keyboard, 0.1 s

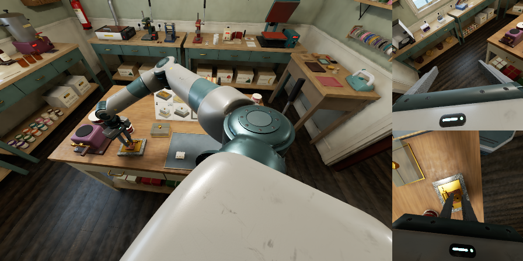R -407 662 438, 0 100 0, -43 0 -90, 24. L -565 213 -327, -71 58 38, 56 16 81, 128. Base. Head -59 51. Camera 769, 0 78 63, 100 0 0

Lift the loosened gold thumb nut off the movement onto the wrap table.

R> d19 f3 s1 e11 x10
